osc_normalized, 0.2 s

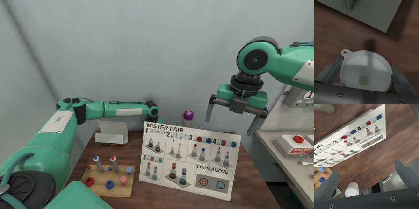R 501 2 402, 0 0 -100, 0 -100 0, 110. L 615 350 40, -4 -6 -100, -52 85 -3, 93. Base. Head 30 35. Camera 132 45 691, 71 40 -58, 50 -87 0

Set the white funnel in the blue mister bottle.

[0.000, 0.000, 0.000, 0.000, 0.000, 0.000, -1.00, 0.003, -0.001, 0.004, 0.010, 0.008, 0.000, -0.64, 0.000, 0.000, 0.000, 0.000, 0.000]
